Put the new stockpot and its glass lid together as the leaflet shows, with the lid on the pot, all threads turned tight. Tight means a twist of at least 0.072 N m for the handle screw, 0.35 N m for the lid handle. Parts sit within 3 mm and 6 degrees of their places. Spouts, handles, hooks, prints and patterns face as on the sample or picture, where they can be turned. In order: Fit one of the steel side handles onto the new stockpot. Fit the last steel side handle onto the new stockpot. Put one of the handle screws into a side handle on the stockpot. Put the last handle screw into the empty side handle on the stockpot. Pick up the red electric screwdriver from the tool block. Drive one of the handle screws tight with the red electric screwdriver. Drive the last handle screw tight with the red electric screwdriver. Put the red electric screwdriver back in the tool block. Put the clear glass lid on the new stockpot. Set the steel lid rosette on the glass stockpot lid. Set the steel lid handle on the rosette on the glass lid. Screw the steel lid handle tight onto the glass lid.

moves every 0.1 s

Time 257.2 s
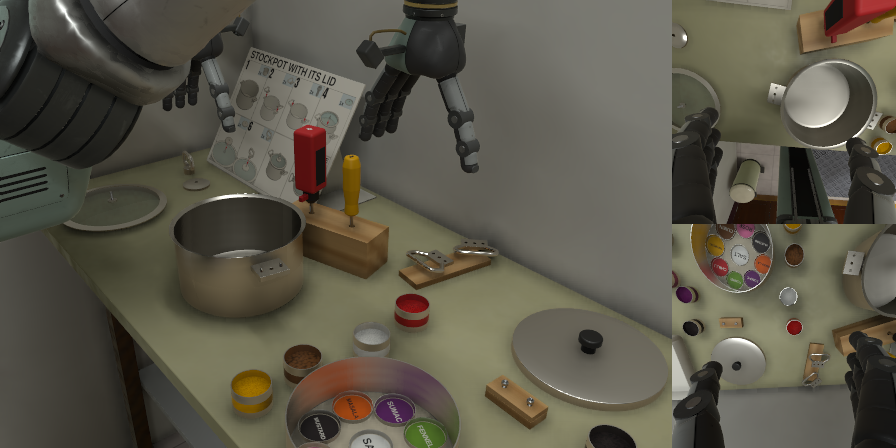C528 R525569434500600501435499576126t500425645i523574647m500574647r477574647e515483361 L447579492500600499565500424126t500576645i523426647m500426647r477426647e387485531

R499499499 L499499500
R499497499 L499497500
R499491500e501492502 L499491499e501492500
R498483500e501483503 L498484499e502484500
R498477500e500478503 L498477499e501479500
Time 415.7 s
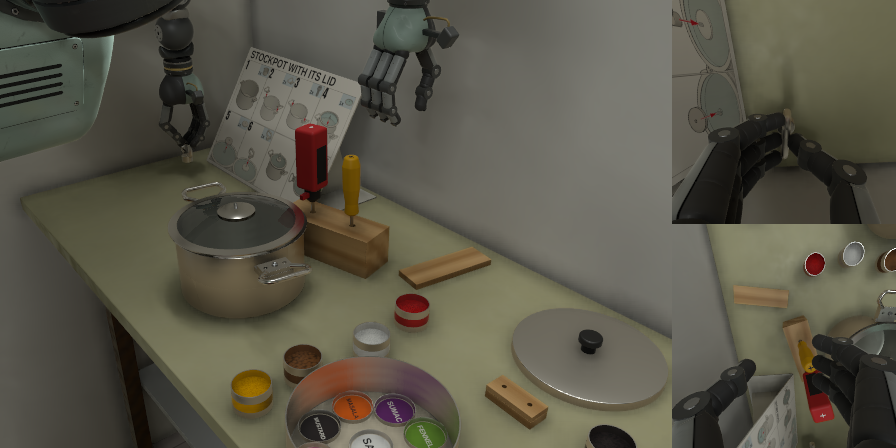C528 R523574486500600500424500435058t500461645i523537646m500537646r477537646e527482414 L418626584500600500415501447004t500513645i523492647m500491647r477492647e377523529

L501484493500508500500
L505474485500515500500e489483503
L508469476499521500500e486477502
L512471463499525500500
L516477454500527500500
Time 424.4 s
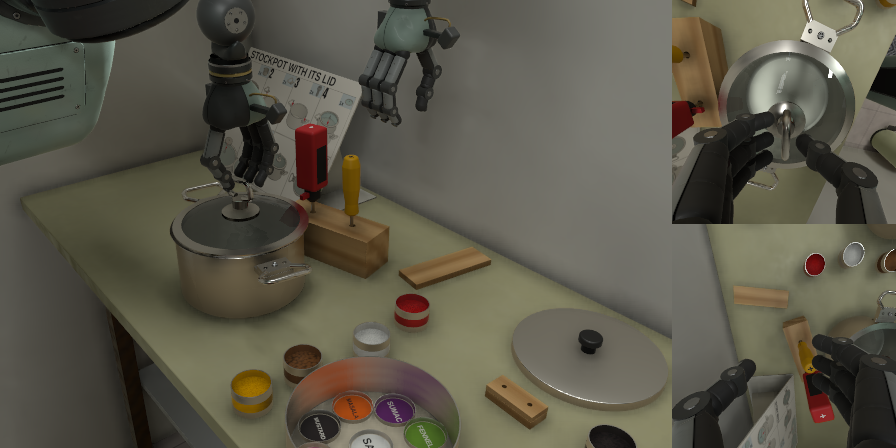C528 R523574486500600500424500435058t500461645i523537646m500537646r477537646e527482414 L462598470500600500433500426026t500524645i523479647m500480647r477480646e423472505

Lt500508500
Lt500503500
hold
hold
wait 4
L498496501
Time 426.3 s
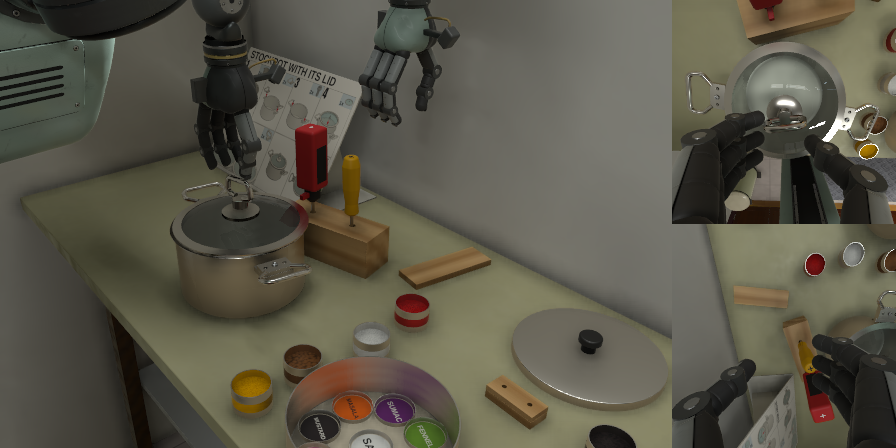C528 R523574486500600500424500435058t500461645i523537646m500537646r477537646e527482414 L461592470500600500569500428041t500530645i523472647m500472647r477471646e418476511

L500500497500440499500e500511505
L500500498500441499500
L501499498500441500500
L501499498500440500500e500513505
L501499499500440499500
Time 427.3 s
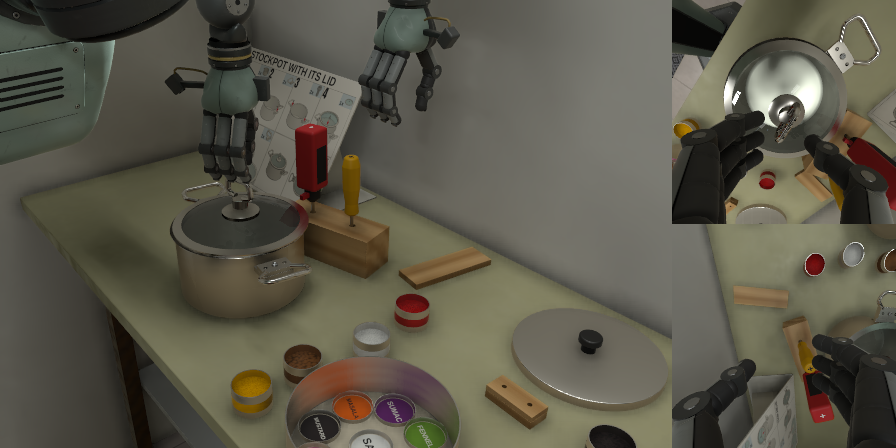C528 R523574486500600500424500435058t500461645i523537646m500537646r477537646e527482414 L463592469500600500514500599041t500530645i523472647m500472647r477471646e417488516

L500499501500441499500
L499500501500441499500e499499500
L498500502500440499500e499494499
L498499501500440499500
L498500500500440500500e498505503
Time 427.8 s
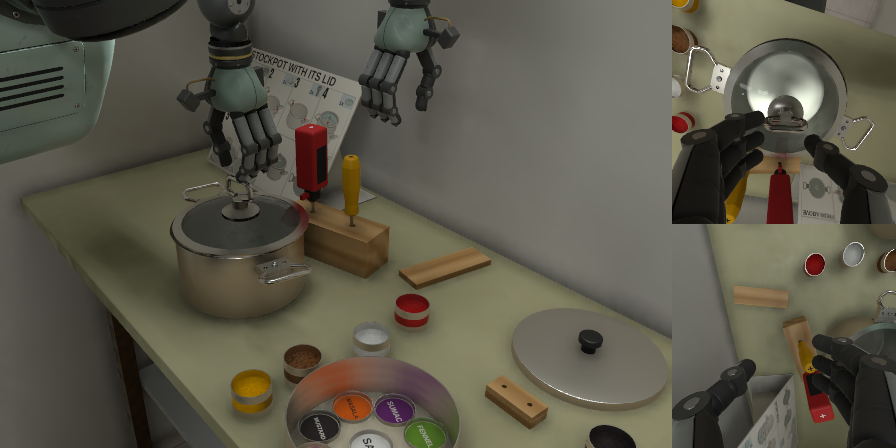C528 R523574486500600500424500435058t500461645i523537646m500537646r477537646e527482414 L463592470500600500424500565041t500530645i523472647m500472647r477471646e416489517

L498502501500440500500e501498499
L498505501500442499500
L497511500500451499500e500511502
L497515499500465500500e502515502
L498510499500479500500
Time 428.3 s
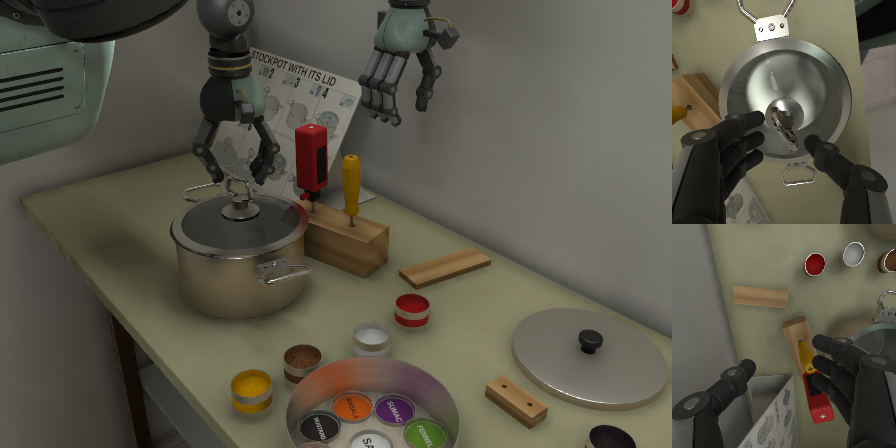C528 R523574486500600500424500435058t500461645i523537646m500537646r477537646e527482414 L462595471500600500404500471041t500530645i523472647m500472647r477471646e416493517

L499503499
hold
hold
hold
hold
Lt500483500i500509501m500510501r500509501
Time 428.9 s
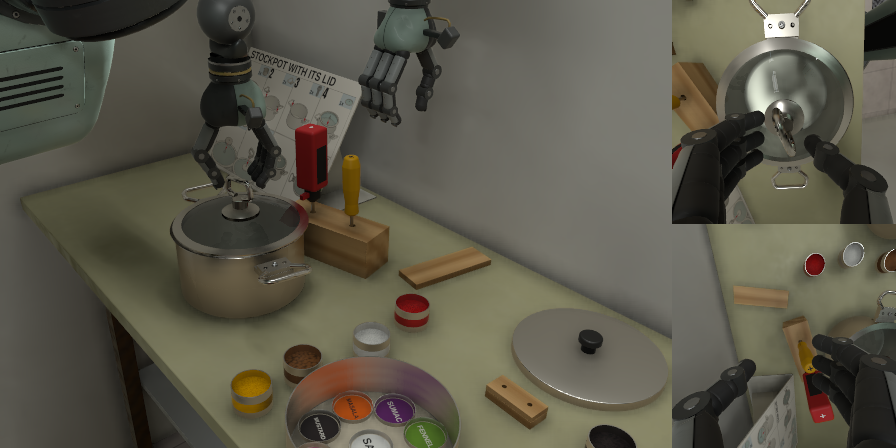C528 R523574486500600500424500435058t500461645i523537646m500537646r477537646e527482414 L462597471500600499409499460041t500530645i523472647m500472647r477471646e416494518

Lt500483501i500510501m500512500r500509502
Lt500483500i500510500m500512499r500509501
Lt500488500i500512499m500514498r500511500
Lt500492499i500512498m500513497r500510499
Lt500488498i500512499m500511498
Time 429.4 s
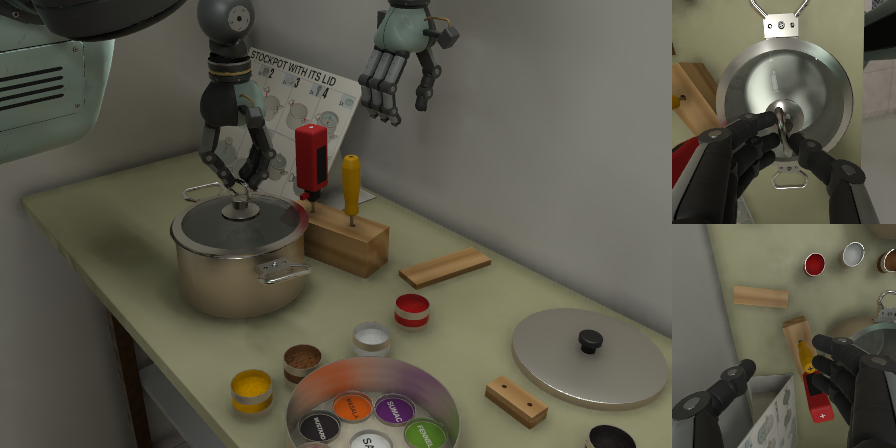C528 R523574486500600500424500435058t500461645i523537646m500537646r477537646e527482414 L462597471500600499409499460007t500514646i523484648m500490646r477486647e416494518

Lt500485495i500513497m500509497
Lt500482494i500514496m500513496
Lt500481492i500514495m500515494
Lt500480490m500516493
Lt500479488m500517492
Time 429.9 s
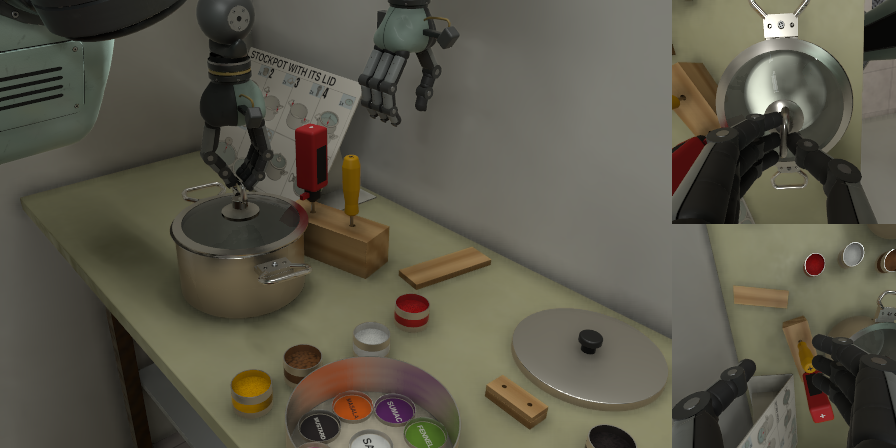C528 R523574486500600500424500435058t500461645i523537646m500537646r477537646e527482414 L462597471500600499409499460003t500511646i523489648m500490647r477489647e416494518

hold
L500500500501502500500
L500501499501514500500
L500501499500528500500
L500501499500543500500e501492498
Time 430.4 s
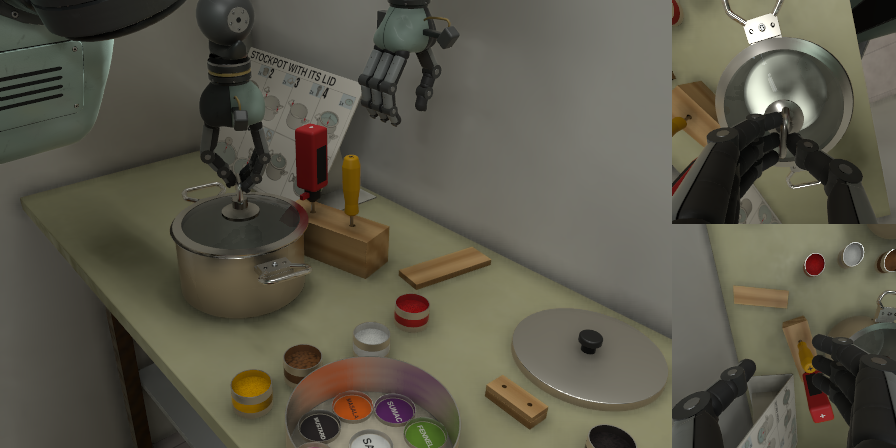C528 R523574485500600500424500435058t500461645i523537646m500537646r477537646e527482414 L462597471500600500401500487003t500510645i523490647m500490647r477488647e416494517

L500501499500554501500
L500501499500560501500
L499501499500560501500e503490496
L499501498500561501500
L499501498500560501500t500499500m500508497e505489494
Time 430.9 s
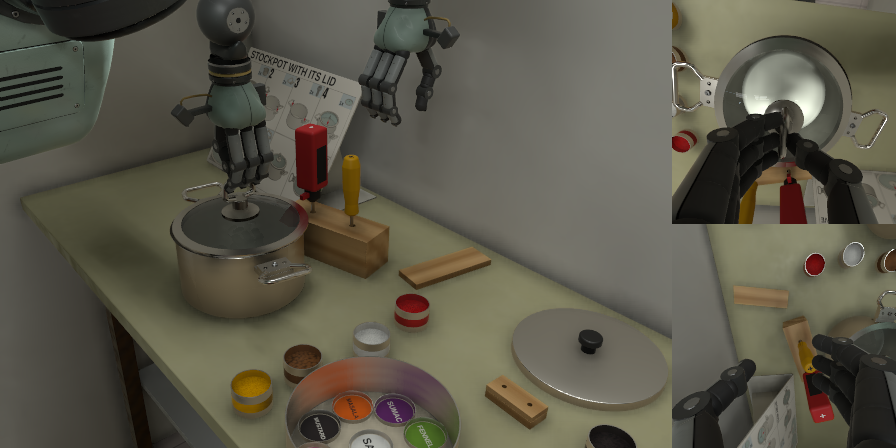C528 R523574486500600500424500435058t500461645i523537646m500537646r477537646e527482414 L462598470500600500443500582003t500510645i523490647m500490646r477488647e418488515

L499501498500560501500t500499499m500513494r500501499
L498501499500561501500t500497498m500517492
L498501498500561501500t500493496m500517491e504488493
L499500499500561500500t500488495m500516491
L499500500500560500500t500483494m500516492
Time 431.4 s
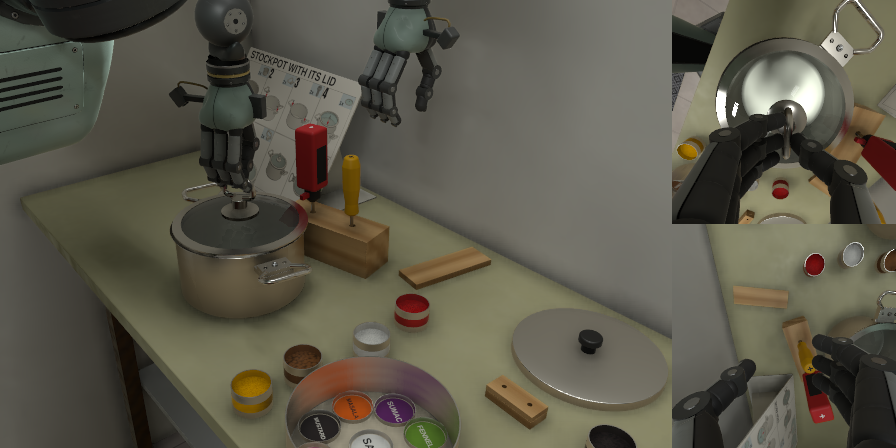C528 R523574485500600500424500435058t500461645i523537646m500537646r477537646e527482414 L462598470500600500540500592004t500515646i523493646m500493645r477489646e420481511

L500500500500560501500e504489493
L500500500501562501500
L500500499501560500500e505487491
L499500499500561500500t500496499m500505499r500499501
L499500500500559501500t500493497m500508497
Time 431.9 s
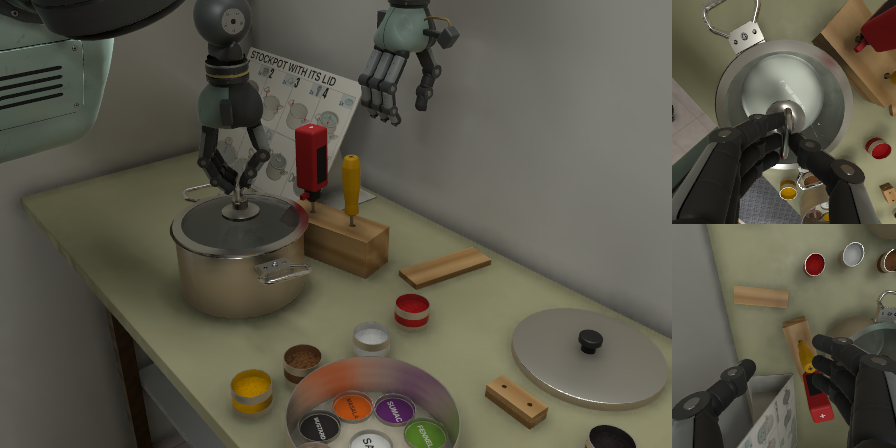C528 R523574486500600500424500435058t500461645i523537646m500537646r477537646e527482414 L462598470500600500600500504004t500513646i523492647m500492646r477489646e422475507

L499500500500559501500t500490496m500511495e505489489
L500500500500560501500t500486495m500515493
L500500500500559500500t500483494m500516492
L499500500500560500500t500481492m500517492
L499500500501560500500
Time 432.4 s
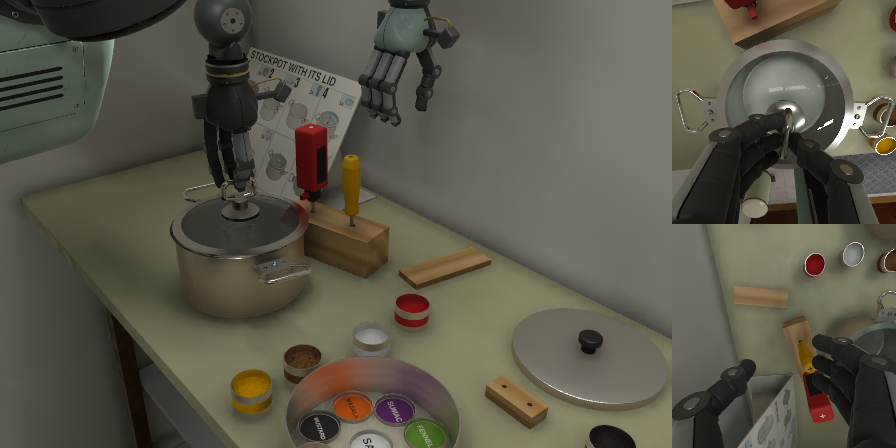C528 R523574485500600500424500435058t500461645i523537646m500537646r477537646e527482414 L461598470500600499548499412003t500512646i523492647m500492646r477488647e424469502

L499500500501561501500e503497495
L499500500501560501500
L499500500500558501500
L499499500500548501500
L499499500500536500500
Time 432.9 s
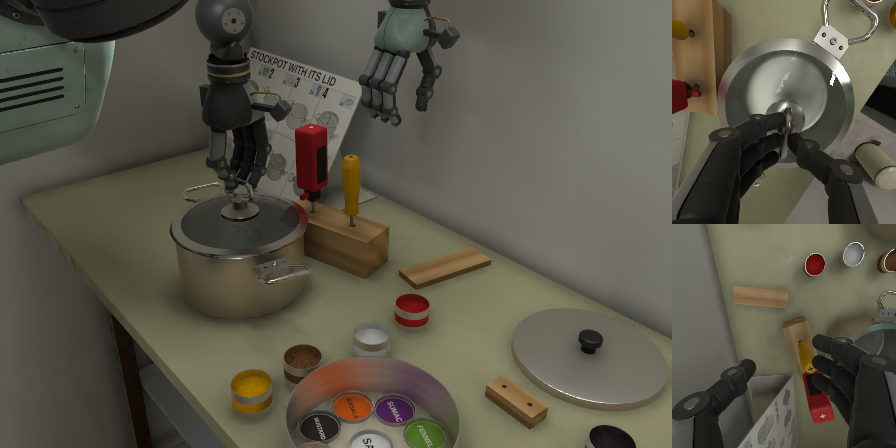C528 R523574485500600500424500435058t500461645i523537646m500537646r477537646e527482414 L461598470499600500442499419003t500512646i523492647m500491646r477488647e425465498

L500500500500520500500
hold
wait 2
Lt500499499i500504498m500502499
L499499499t500499500i500500501m500501500
L498496500t500501500i500499500m500499500r500499500
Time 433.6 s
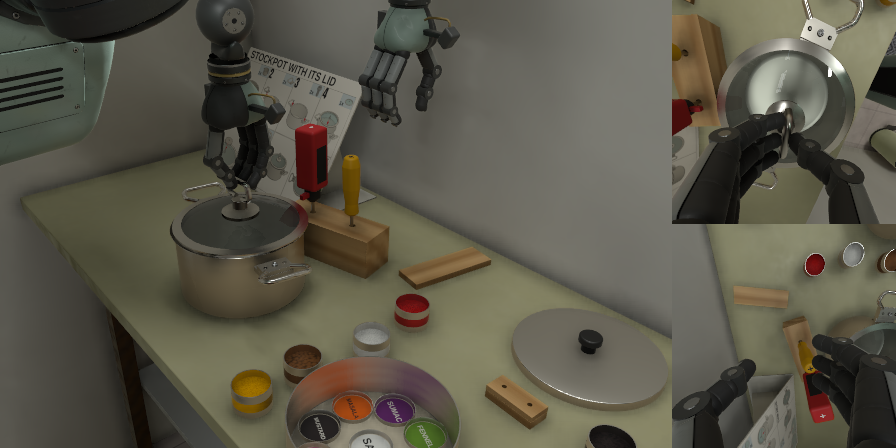C528 R523574486500600500424500435058t500461645i523537646m500537646r477537646e527482414 L462598470500600500433499426005t500513646i523492647m500490646r477488647e426465497

L498492500500498499500
L498489500500487499500t500500499i500499499m500500499r500498500
L498487499500473500500t500501500i500498500m500499500r500498500
L497489498500457500500t500505499i500494500m500495500r500495500e490510517
L497492497500446499500t500507499i500491500m500491501r500492500
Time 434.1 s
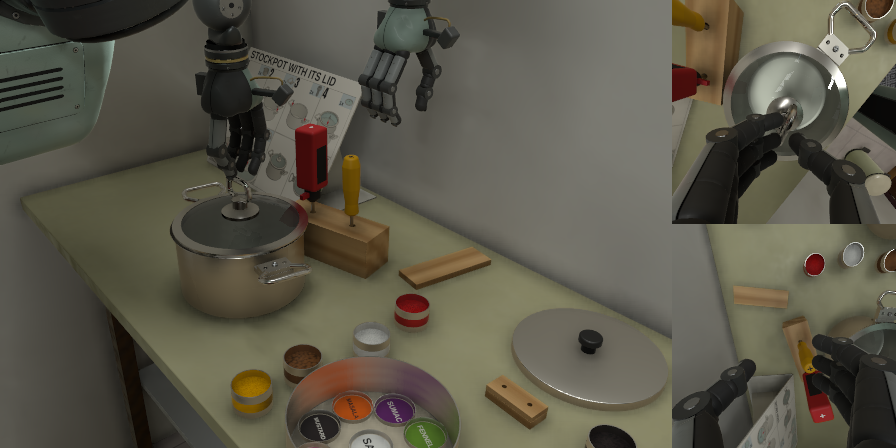C528 R523574485500600500424500435058t500461645i523537646m500537646r477537646e527482414 L461593470500600500465500406008t500515646i523489647m500489646r477486647e421464501

L497497498499441499500t500509499i500489500m500488501r500490500
L498499498499441500500t500511500i500488500m500487501r500489500
L499499497500440500500t500511500i500488500m500488500r500489500e499511508
L499499496500441499500m500493500r500493500
L500500496500440499500r500497500
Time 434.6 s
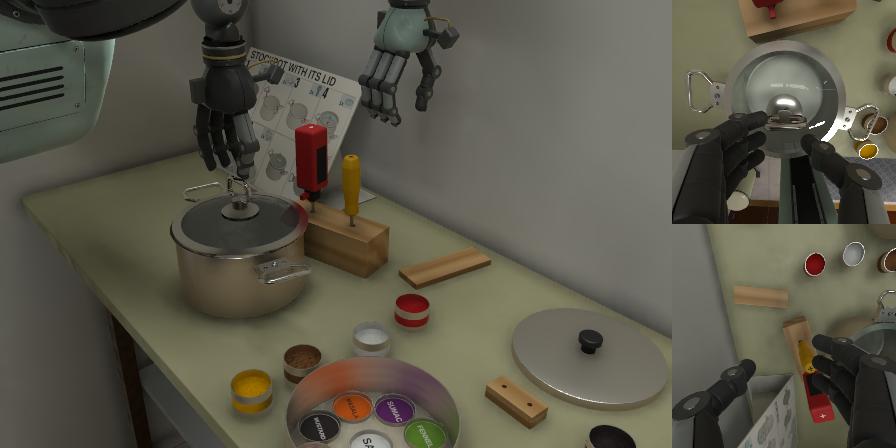C528 R523574486500600500424500435058t500461645i523537646m500537646r477537646e527482414 L461592470500600500561500421035t500527646i523475647m500474647r477473647e418471507

L500500498500441500500e501511505
L500500498500440500500
L500500498500440499500
L501500498500439499500e500512506
L501499499500439499500
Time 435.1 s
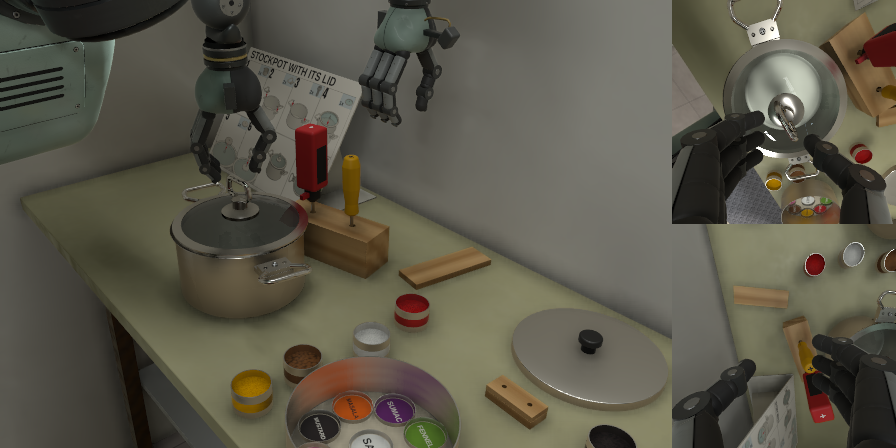C528 R523574486500600500424500435058t500461645i523537646m500537646r477537646e527482414 L462592469500600500595500532040t500530645i523471647m500472647r477471647e418477511

L501499499500441499500
L501499499500442500500e499512506
L500500500500440500500
L501500501500440499500e499510504
L500500501500441499500
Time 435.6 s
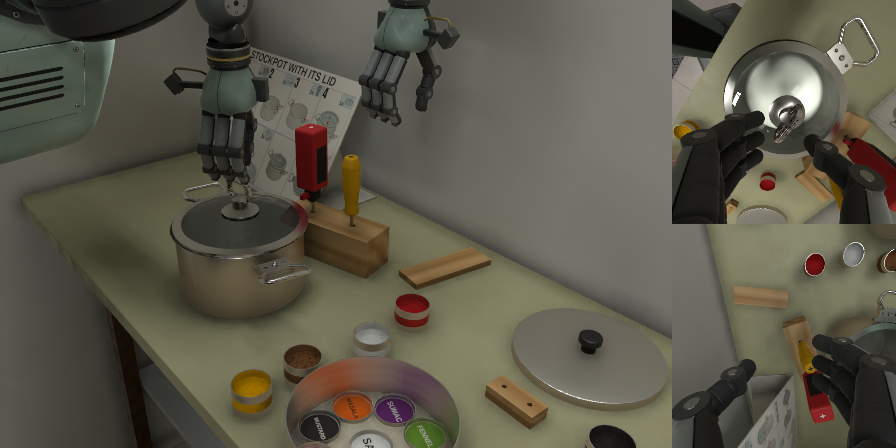C528 R523574486500600500424500435058t500461645i523537646m500537646r477537646e527482414 L463592469500600500514500599040t500530645i523471647m500472647r477471647e417483514

L500499501500440499500e498508504
L499499501500440499500e498505503
L499499500500440499500
L498499500500440500500e498508504
L498500501500440500500
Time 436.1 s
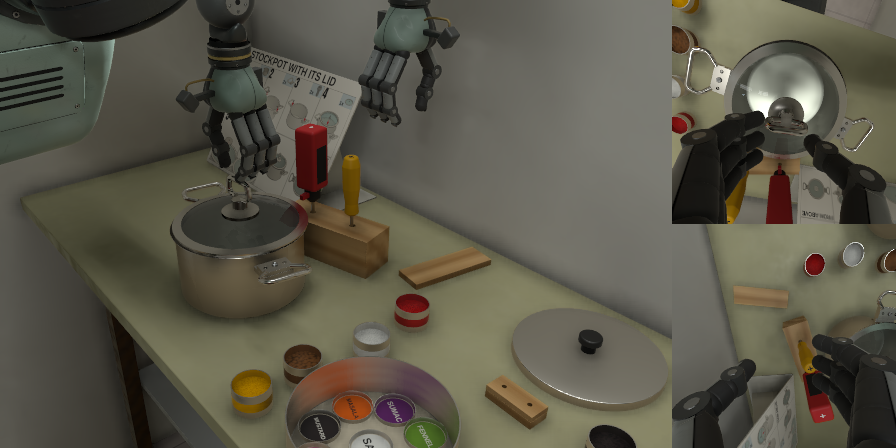C528 R523574486500600500424500435058t500461645i523537646m500537646r477537646e527482414 L463592470500600500416500555040t500530645i523471647m500472647r477471647e416487516

L498503501500441499500
L497506500500443499500e497516506
L497511500500452499500e500514503
L498514500500464499500
L498510499500480500500
